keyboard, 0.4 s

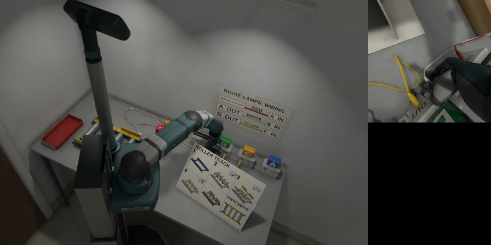R 305 1439 1073, 61 78 -13, -75 62 24, 0, tips 21 37 106, 18 56 108, 6 45 63. Base. Camera 1473, 5 73 68, 100 -7 0

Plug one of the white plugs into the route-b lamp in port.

> d1 w3 thumb -1 -1 0
